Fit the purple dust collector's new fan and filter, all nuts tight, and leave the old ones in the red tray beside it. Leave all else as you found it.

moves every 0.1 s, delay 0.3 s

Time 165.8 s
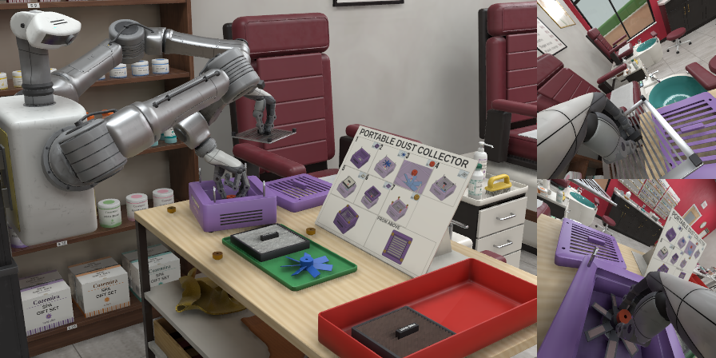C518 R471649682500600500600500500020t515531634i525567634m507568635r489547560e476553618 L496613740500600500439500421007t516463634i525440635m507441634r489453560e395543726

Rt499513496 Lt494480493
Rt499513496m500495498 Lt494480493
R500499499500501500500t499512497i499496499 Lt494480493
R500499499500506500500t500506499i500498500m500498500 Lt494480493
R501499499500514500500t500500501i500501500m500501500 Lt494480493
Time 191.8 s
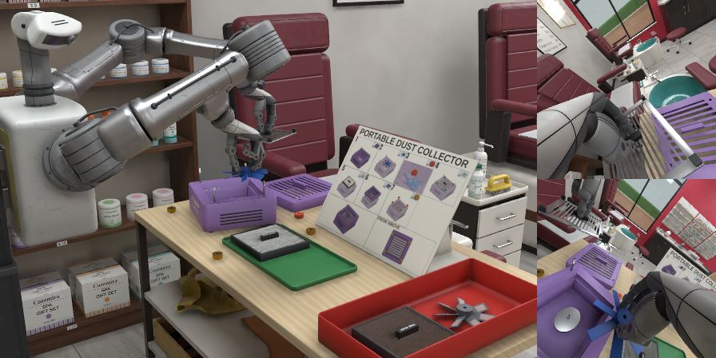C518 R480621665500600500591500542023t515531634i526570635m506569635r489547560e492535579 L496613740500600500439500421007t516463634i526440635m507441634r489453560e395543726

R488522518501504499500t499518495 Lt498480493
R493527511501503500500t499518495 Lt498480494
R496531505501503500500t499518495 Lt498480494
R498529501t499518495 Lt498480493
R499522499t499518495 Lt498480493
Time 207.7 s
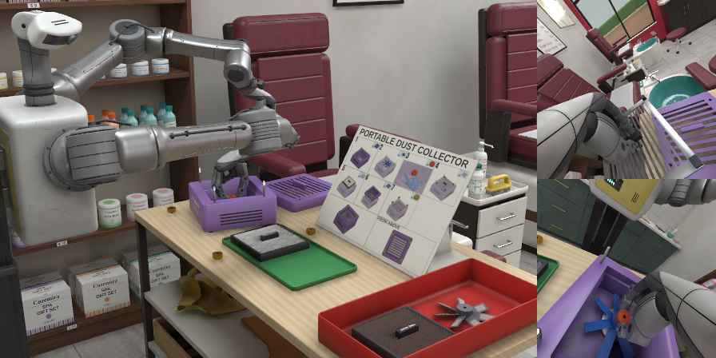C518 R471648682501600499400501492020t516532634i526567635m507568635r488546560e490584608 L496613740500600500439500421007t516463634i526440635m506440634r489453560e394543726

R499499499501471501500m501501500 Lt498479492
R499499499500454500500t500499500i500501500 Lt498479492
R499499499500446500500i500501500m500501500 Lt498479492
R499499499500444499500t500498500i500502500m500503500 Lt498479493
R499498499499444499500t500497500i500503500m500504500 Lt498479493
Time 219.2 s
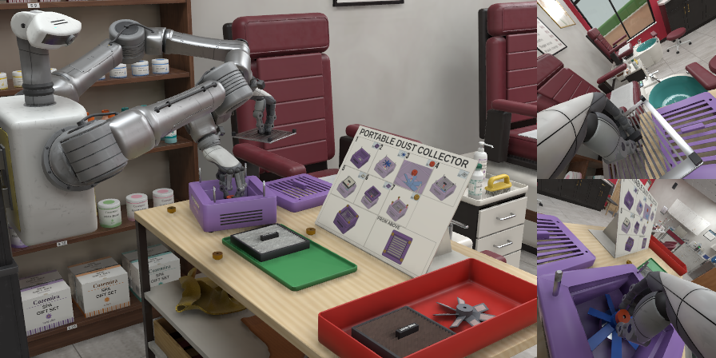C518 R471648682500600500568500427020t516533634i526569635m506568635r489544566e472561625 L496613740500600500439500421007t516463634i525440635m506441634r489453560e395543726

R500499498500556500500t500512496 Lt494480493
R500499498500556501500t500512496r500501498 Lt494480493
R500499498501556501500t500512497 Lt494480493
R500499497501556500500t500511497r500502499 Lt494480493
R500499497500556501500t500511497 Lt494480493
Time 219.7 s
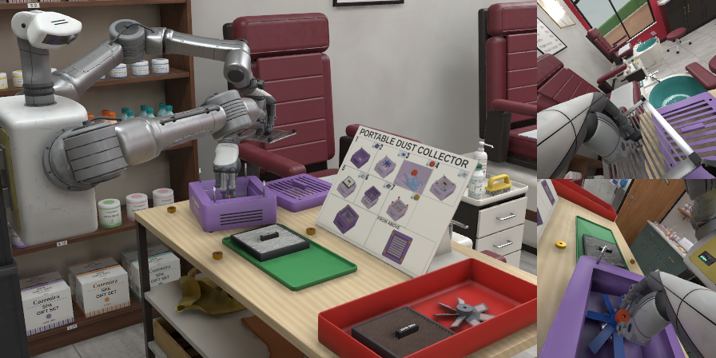C518 R471648683500600500473500404019t516533634i526569635m506568635r489545561e471578628 L496613740500600500439500421007t516463634i525440635m506441634r489453560e395543726

R500499498500556501500t500512497e535509463 Lt494480493
R500499498501555501500t500512497 Lt494480493
R499499497501549502500t499512496 Lt494480493
R499498498501540502500t499510497i499494498m500497499 Lt494480493
R499499498501518502500t500504499i500498500m500499500 Lt494480493
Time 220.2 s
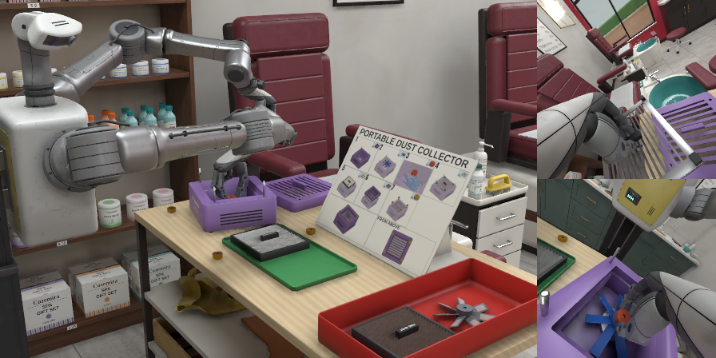C518 R471648683502600499404501472019t516533634i526569635m506567634r489547560e486585613 L496614740500600500439500421007t516463634i525440635m506441634r489453560e394543726

R499499498501494501500t500501500i500501500m500501500 Lt494480493
R499499499500471500500t500500499i500501500 Lt494480493
R499500499500454500500t500500499i500501500m500501500 Lt494480493
R499500499500446500500t500499500i500501500m500501500 Lt494480493
R499499499500445499500t500498501i500503500m500503500 Lt494480493
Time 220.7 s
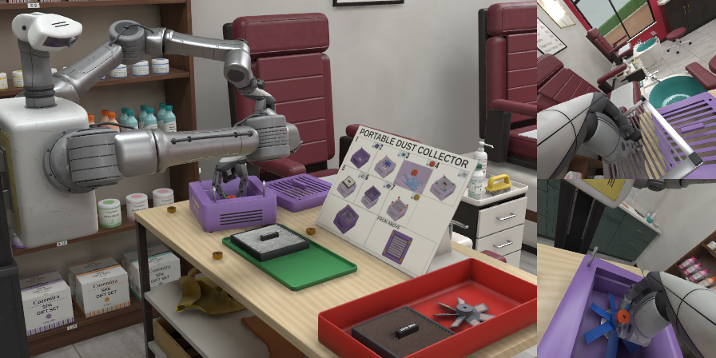C518 R471648682500600500400500504021t515531634i526570635m506568634r489547560e495585600 L496613740500600500439500421007t516463634i525440635m506441634r489453560e394543726

R499498498499445499500t499496501i500504500m500505500 Lt494480493
R499498497499445499500i500503500 Lt494480493
R499498498499445498500t500498500r500498504 Lt494480493
R499498498500444498500m501501501r500499505 Lt494480493
R499498498500444498500r500499506 Lt494480493
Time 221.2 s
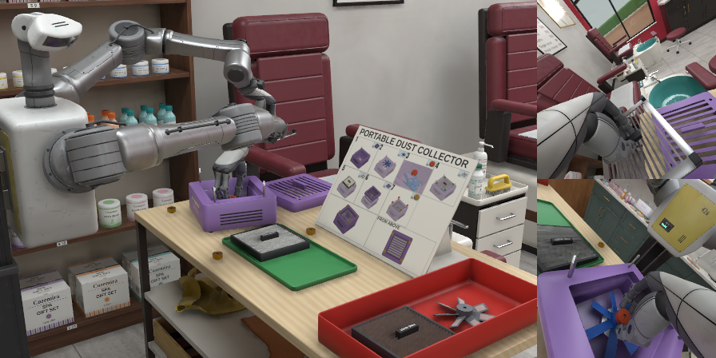C518 R471649683499600501441500419029t515528634i526574635m506572634r489547560e478584622 L496613740500600500439500421007t516463634i525440635m506441634r489453560e394543726

R500498498500445498500i499500500r500499506 Lt494480493
R500498498499445499500r500499505e497468498 Lt494480493
R499498498500445499500m500501500r500498504 Lt494480493
R500498498500445499500 Lt494480493
R499499499500446499500t500502500i500499500m500498500 Lt494480493
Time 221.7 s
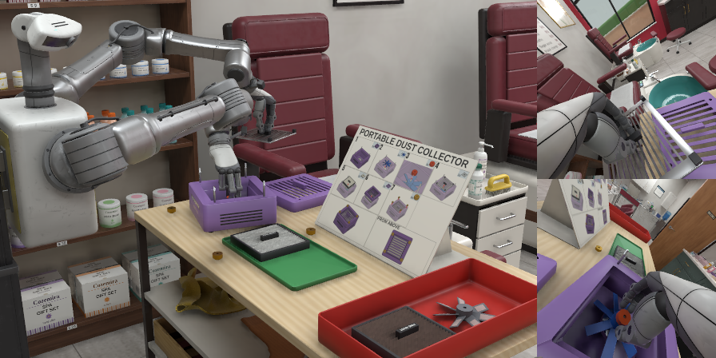C518 R471649682500600501538501408031t515527634i526574635m507574635r489545568e471571627 L496613740500600500439500421007t516463634i525440635m506441634r489453560e394543726

R500498499500446500500t501505500i500495500m500495500r500500501 Lt494480493
R499498498500447500500t501505500m500495500 Lt494480493
R499498498501453500500t501505500i500495500m500495500 Lt494480493
R499498498501461500500t500501500m500498500 Lt494480493
R500498499501477500500t500505498i500498499m500498499r500500499 Lt494480493
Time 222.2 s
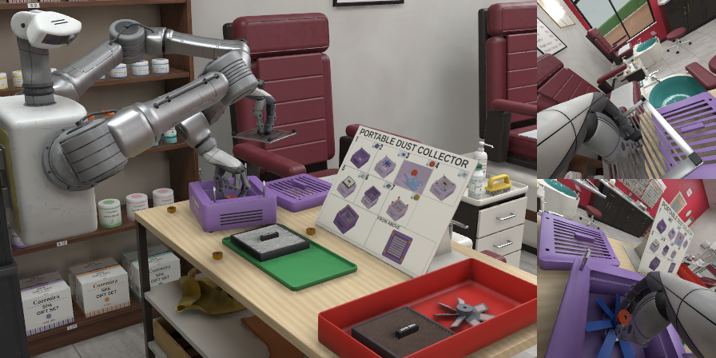C518 R471649682500600500599500485026t515530634i525572635m507571635r489543571e475555620 L496613740500600500439500421007t516463634i525440635m506441634r489453560e395543726

Rt501510497i499495498m500496498r500500497 Lt494480493
R499499499500499500500t501515496i499494498m500494497 Lt494480493
Rt501514496r500500497 Lt494480493
R500498499t501513497i499494499r500500497 Lt494480493
R500498499501501501500t501513496i499493498r500500497 Lt494480493
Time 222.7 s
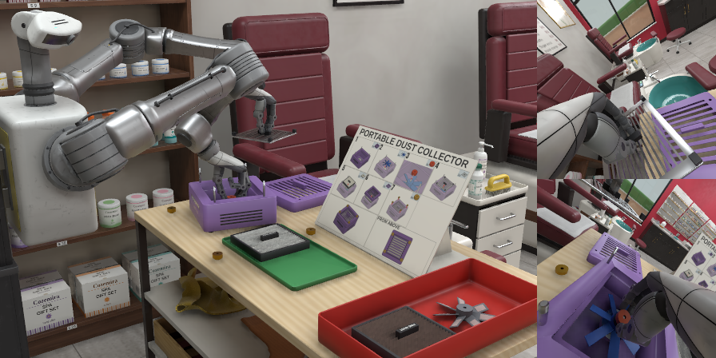C518 R471649682500600500595500531021t515532634i525569635m507569635r489543570e481549611 L496613740500600500439500421007t516463634i525440635m506441634r489453560e395543726

R500498499501507500500t501513496r500500497 Lt494480493
R500499499500516500500t501513496r500501497 Lt494480493
R500499499500532500500t501513496i499494498r500501497 Lt494480493
R500498499500548500500t501513496r500501497 Lt494480493
R500499499500556500500t501514496r500501497 Lt494480493
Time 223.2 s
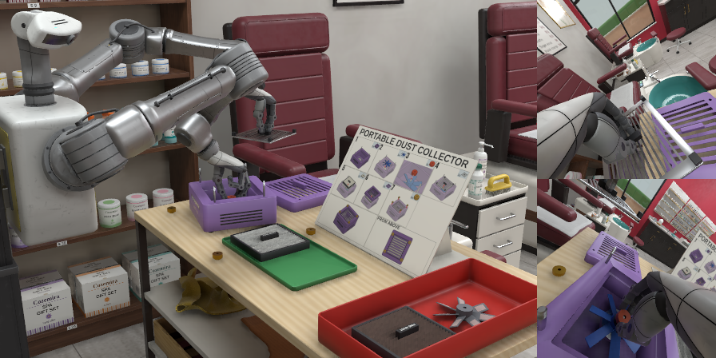C518 R471648682500600500597500525020t516532634i525568635m507568635r489544565e481549612 L496613740500600500439500421007t516463634i525440635m506441634r489453560e395543726

R500499499500557500500t501514496 Lt494480493
R500498499500557500500t501514496r500501499 Lt494480493
R500499499500557500500t501513496r500501499 Lt494480493
R499499499500557500500t500513496 Lt494480493
R499498499500557501500t500513496 Lt494480493
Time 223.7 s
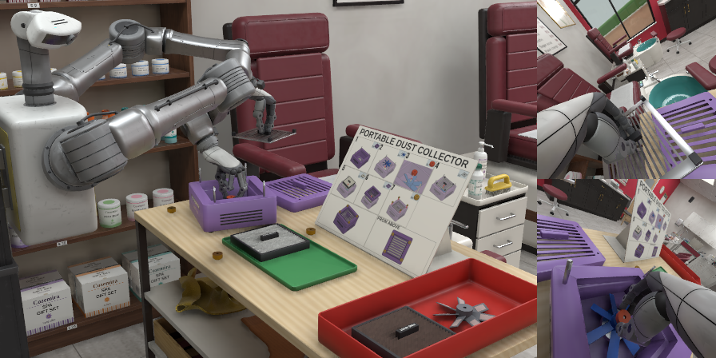C518 R471649682500600501580501440020t516532634i525568635m507568635r489545561e473559623 L496613740500600500439500421007t516463634i525440635m506441634r489453560e395543726

R500498498500557501500t500512497 Lt494480493
R500499498500557500500t500512497m499493498 Lt494480493
R499499498500557500500t500512497 Lt494480493
R499498498500557501500t500512497i499492498 Lt494480493
R500499498501557501500t500512497m500494498e529514475 Lt494480493
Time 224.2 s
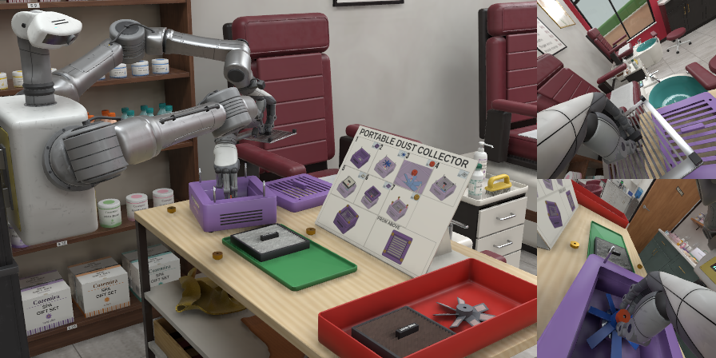C518 R471649682500600500487500401020t516533634i526569635m507569635r489546560e471576628 L496613740500600500439500421007t516463634i525440635m506441634r489453560e395543726

R499499498501555501500t500512497 Lt494480493
R499498498501549501500t500512497 Lt494480493
R499498498501540501500t500510497i499494498m500496498 Lt494480493
R499498498501518501500t500504499i499498500m500499500 Lt494480493
R499499498501493501500t500501500i500501500m500501500 Lt494480493
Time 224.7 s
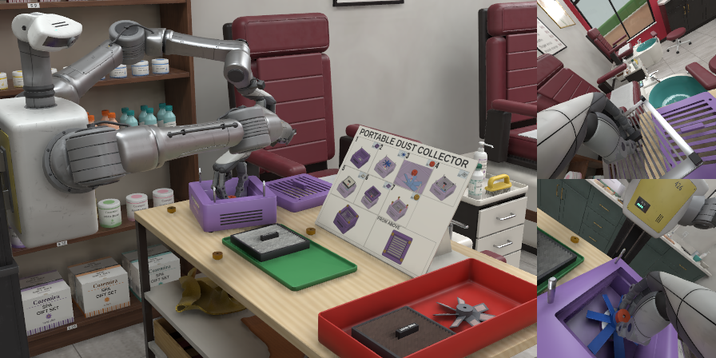C518 R471649682501600500408501460019t516533634i526569635m507568635r489546560e484584616 L496613740500600500439500421007t516463634i525440635m506441634r489453560e394543726

R499499499501469501500t500500499 Lt494480493
R499499499500453500500t500500499i500501500m500501500 Lt494480493
R498499499500445499500t500499500i500501500m500501500 Lt494480493
R499499498500442499500t500498500i500503500m500503500 Lt494480493
R499499497499442499500t499496501i500505500m500505500 Lt494480493
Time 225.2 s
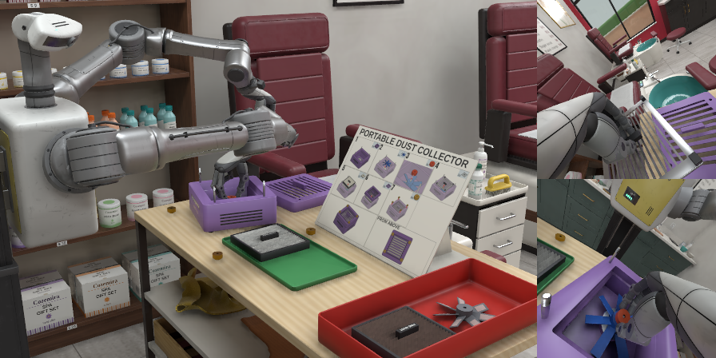C518 R471648682499600501410500456022t515531634i526571635m506569635r489546560e487585612 L496613740500600500439500421007t516463634i525440635m506441634r489453560e394543726

R499498497499443498500t499497500i500503500r500500501 Lt494480493
R499498498500443498500r500498505 Lt494480493
R500499498500442499500t500499500r500499506 Lt494480493
R500499498499442499500r500499506 Lt494480493
R500498498499443499500r500499506 Lt494480493
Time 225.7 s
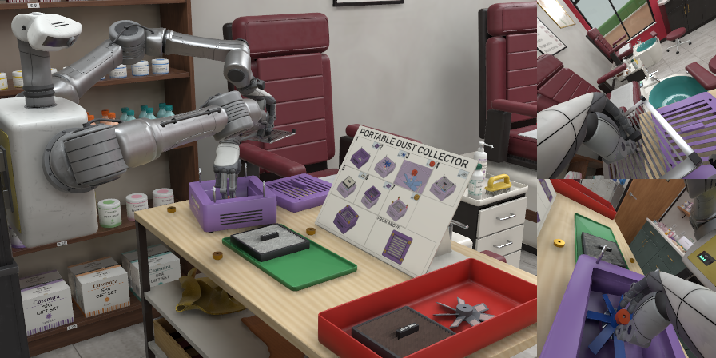C518 R471649682499600501492501400031t515528634i526575635m506574635r489546561e472578627 L496613740500600500439500421007t516463634i525440635m506441634r489453560e394543726

R500498498500443499500r500499505 Lt494480493
R500498498500443499500t500502500i499498500m500499500r500499504e509468485 Lt494480493
R500498498500444499500t501505500i499495500m500495500 Lt494480493
R499498498500445500500t501505500 Lt494480493
R499499498501451500500t501505500i500495500m500495500 Lt494480493
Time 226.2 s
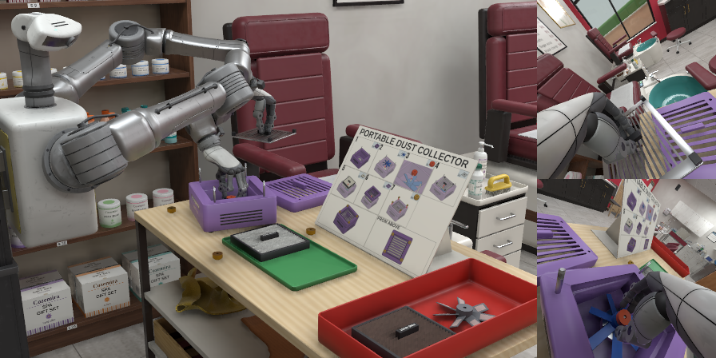C518 R471649682499600500583501445031t515527634i526575635m506574635r489544570e472562624 L496613740500600500439500421007t516463634i525440635m506441634r489453560e395543726

R500498498501461500500t500499500i500495500m500495500 Lt494480493
R500498498501483500500t500504498i500498499m500499499r500500499 Lt494480493
R500499499501507500500t501511497i500497498m500497498r500500497 Lt494480493
R499499500500531500500t501514496i499497498 Lt494480493
R500499500500548500500t501511497r500500497 Lt494480493
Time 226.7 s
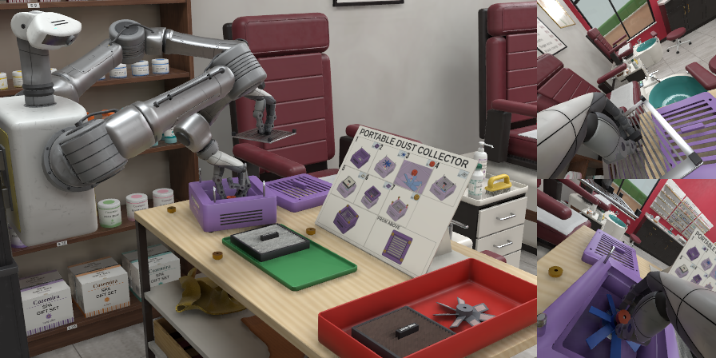C518 R471648682500600500596500527022t515530635i526568636m506568636r489543571e480549613 L496613740500600500439500421007t516463634i525440635m506441634r489453560e395543726

R500499500500556500500t501512497i499496499m500497499r500500497 Lt494480493
R500499499500558500500t501512497i499495499m500496499r500500497 Lt494480493
R501499499500558500500t501513497r500500497 Lt494480493
R501499499500557500500t501513496i499494498m500495498r500501497 Lt494480493
R500499499500557500500t501513496r500501497 Lt494480493
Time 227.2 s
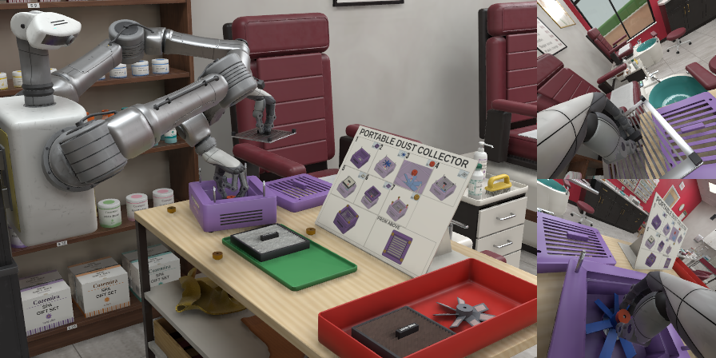C518 R471649682500600500591500458020t516532634i525569635m506568635r489543567e475556621 L496613740500600500439500421007t516463634i525440635m506441634r489453560e395543726

R500499498500557500500t501513496i500493498r500501497 Lt494480493
R500499498500558500500t500512497r500501497 Lt494480493
R500499498500558500500t500512497 Lt494480493
R500499498501557500500t500512497r500501499 Lt494480493
R500499497501557501500t500512496r500502499 Lt494480493
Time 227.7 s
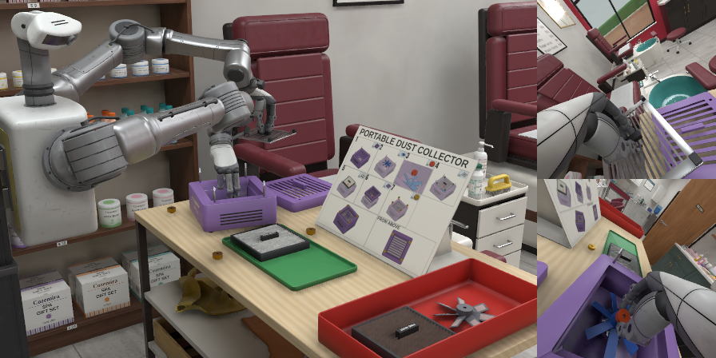C518 R471649683500600500509500400020t516533634i526569635m506568635r489545562e471573628 L496613740500600500439500421007t516463634i525440635m506441634r489453560e395543726

R500499497500558501500t500512496 Lt494480493
R500499498500557501500t501513496e532509466 Lt494480493
R500498498501550501500t501513497 Lt494480493
R499498497501541502500t500510498i499495499m500496499 Lt494480493
R499498498501519502500t500504499i499498499m500499499 Lt494480493
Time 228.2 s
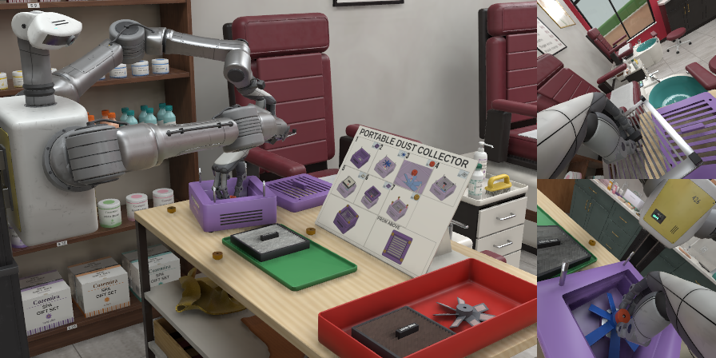C518 R471649683501600500418501442020t516533634i526569635m507568634r489547560e480585620 L496613740500600500439500421007t516463634i525440635m506441634r489453560e394543726

R499499498500494501500t500500499i500501500m500501500 Lt494480493
R499499498500470500500 Lt494480493
R499499499500453500500t500500499i500501500m500501500 Lt494480493
R499499499500445500500t500499500i500501500m500501500 Lt494480493
R499499498500443500500t500497500i500502500m500503500 Lt494480493
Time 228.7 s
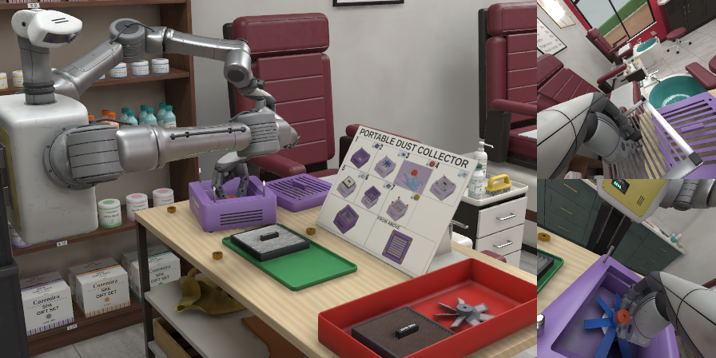C518 R471649682500600500404500472022t515531634i526569635m507568634r489547560e489585609 L496613740500600500439500421007t516463634i525440635m506441634r489453560e394542727

R499498498500443499500i500503500m500503500 Lt494480493
R499498498499443498500i500502500m500503500r500499501 Lt494480493
R499498498499443498500m500502500r500498505 Lt494480493
R500498498500443498500t500499501i500501501m500502501 Lt494480493
R500498498500444499500i500501500r500499506 Lt494480493
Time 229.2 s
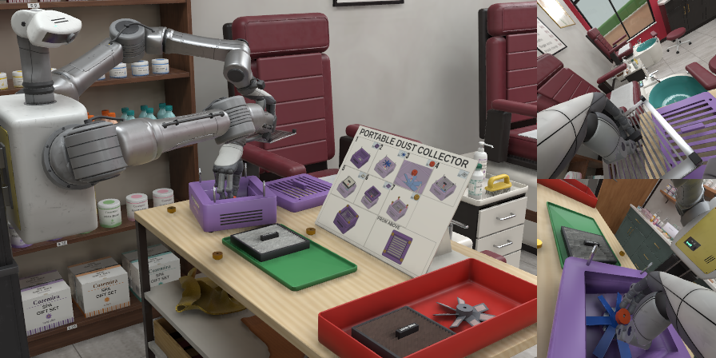C518 R471649683499600501472501404028t515529633i526573635m506572634r489547560e474580626 L496613740500600500439500421007t516463634i525440635m506441634r489453560e395542726

R500498498500444499500t500499501r500499506 Lt494480493
R500498498500444499500r500499505 Lt494480493
R500498498500444499500t500501500i500499500m500499500r500499504 Lt494480493
R500498498500444499500t501505500i500496500m500495500 Lt494480493
R499498498500445500500 Lt494480493
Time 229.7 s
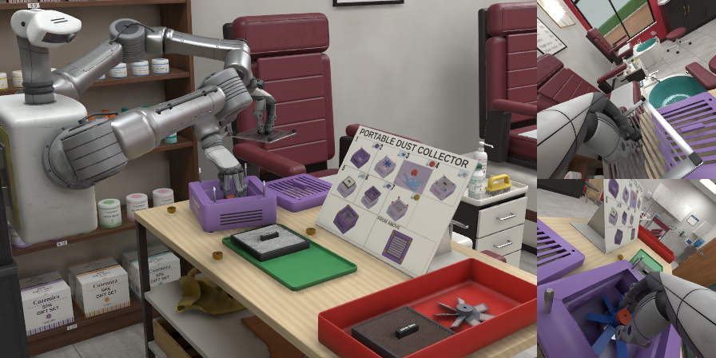C518 R471649683500600501570501428031t515527634i526574635m506574635r489544568e472565626 L496613740500600500439500421007t516463634i525440635m506441634r489453560e395542726

R499498498500451500500t501505500i499496500m500495500 Lt494480493
R499498498501460500500t500499500i499496500m500495500 Lt494480493
R500499498501476500500 Lt494480493
R500499499t500504499i500500499m500499499 Lt494480493
R499499500500499501500t501510498i500498499m500497498r500500498 Lt494480493
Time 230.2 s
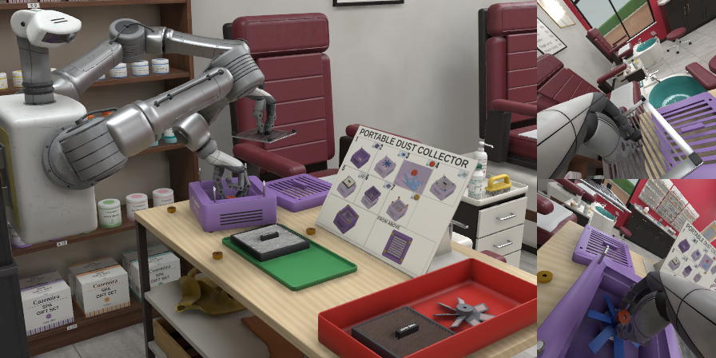C518 R471649682500600500598500518023t515530635i526570635m506569636r489544571e479551615 L496613740500600500439500421007t516463634i525440635m506441634r489453560e395542726

Rt501515496i499495498m500495497r500500497 Lt494480493
Rt501515496i499494499m500493497r500500497 Lt494480493
R500499499501502500500t501513496r500500497 Lt494480493
R500499499501508500500t501512497r500500497 Lt494480493
R500499499500516500500t501512497m500494498r500500497 Lt494480493
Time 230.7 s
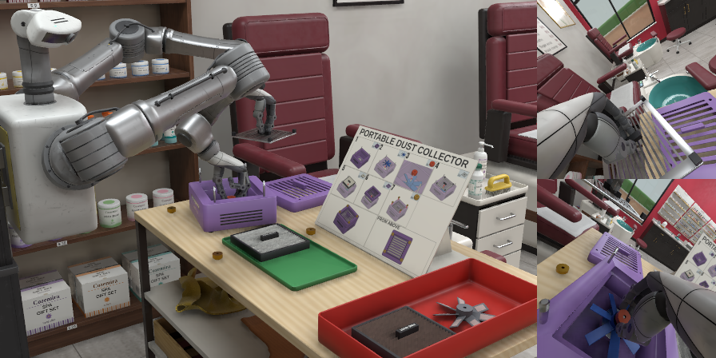C518 R471649682500600500595500532020t516532634i525569635m506568635r489544569e482549611 L496613740500600500439500421007t516463634i525440635m506441634r489453560e395542727

R500499500500532500500t500512497r500500497e485511519 Lt494480493
R500499500500548500500t500512497r500501497 Lt494480493
R500499500500556500500t500512497m500495498r500501497 Lt494480493
R500499500500557500500t500512497r500501497 Lt494480493
R500499499500557500500t500512497 Lt494480493
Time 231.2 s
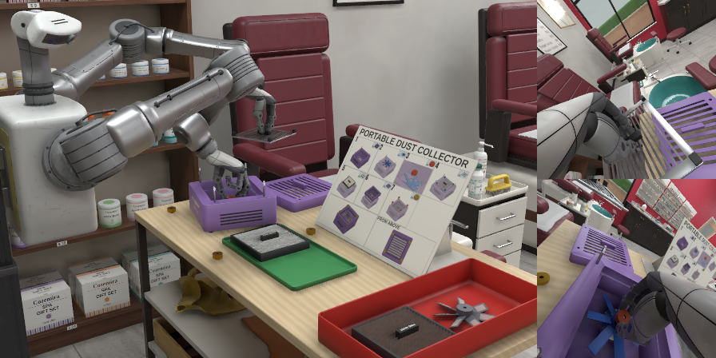C518 R471649682500600500600500498020t515532634i525568635m507567635r489544564e479551615 L496614740500600500439500421007t516463634i525440635m506441634r489453560e395543726

R500499499500558500500t500512497r500501498 Lt494480493
R500499499500558500500t500512497r499502499 Lt494480493
R500499499500557500500t500511497 Lt494480493
R500499499500557500500t500511497 Lt494480493
R500499498500557500500t500511497 Lt494480493
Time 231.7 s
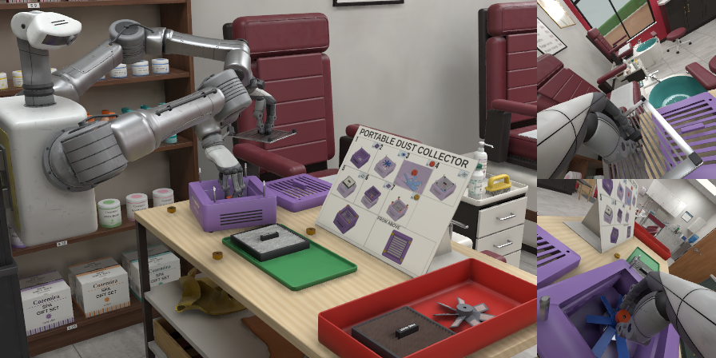C518 R471649682500600500548500412020t516532634i525569635m507568635r489545560e471566626 L496613740500600500439500421007t516463634i525440635m506441634r489453560e395543726

R500499498500557501500t500510497 Lt494480493
R500499498501557501500t500510497 Lt494480493
R500499498501557500500t500510497 Lt494480493i498510496
R500499498500558501500t500510497 Lt494480493
R500499498501558501500t500510497e538508456 Lt494480493
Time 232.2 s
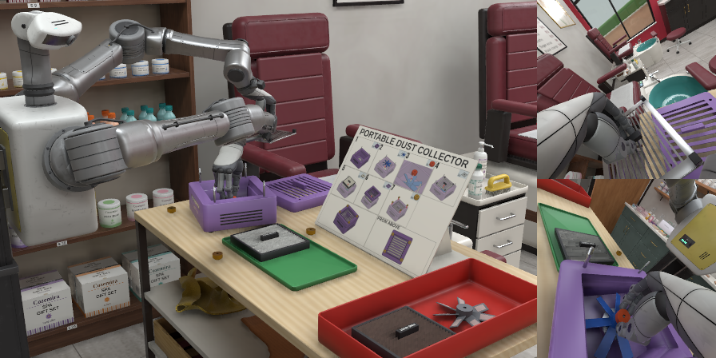C518 R471649683500600500449500414020t516533634i525569635m507568635r488547560e473581626 L496613740500600500439500421007t516463634i525440635m506441634r489453560e395543726

R500499498501557501500t500511497 Lt494480493i499509496
R499498498501550502500t500511497 Lt494480492
R499498498501541502500t500509498i499496499m500496499 Lt494480492
R499499499501519501500t500504499i500499499m500499499 Lt494480493
R499499499501494501500t500501500i500501500m500501500 Lt494480493
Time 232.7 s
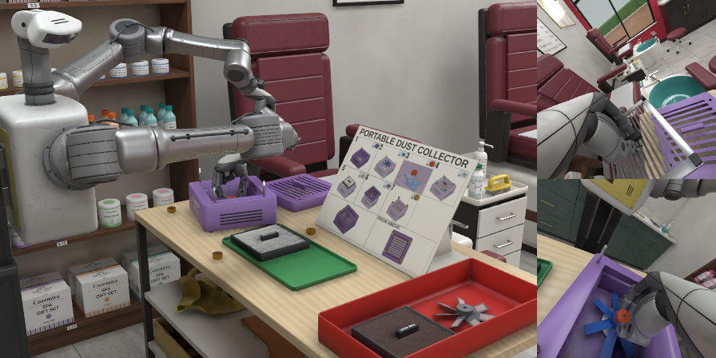C518 R471649682501600499400501500020t516532634i525569635m507567635r488547560e491586606 L496613740500600500439500421007t516463634i525440635m506441634r489453560e395542726

R499499499501470501500t500500499i500501500m500501500 Lt494480493
R499499499500453500500i500501500m500501500 Lt494480493
R499499499500445499500t500499500i500501500m500501500 Lt494480493
R499499499499443499500t500497500i500502500m500503500 Lt494480493
R499499498499443499500t499495500i500504500m500505500 Lt494480493
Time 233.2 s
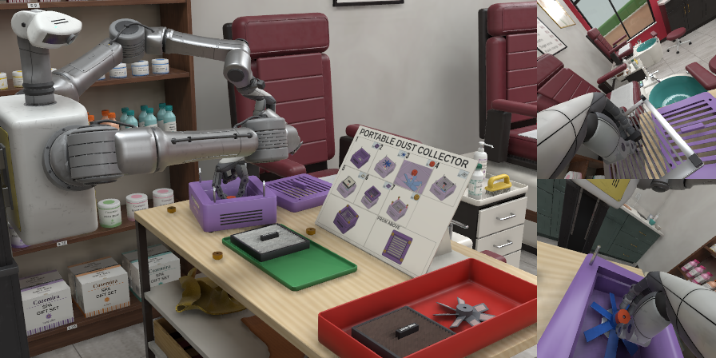C518 R471649682500600501400500497023t515531634i525570635m507569635r488547560e494586601 L496613740500600500439500421007t516463634i526440635m506441634r489453560e394543727

R499498498499443499500t500497500i500503500m500504500 Lt494480493
R499498498500442498500m500503500r500498504 Lt494480493
R499498498500443498500r501497507 Lt494480493
R499498498499443498500r501497507 Lt494480493
R499498498499443498500r500499506 Lt494480493
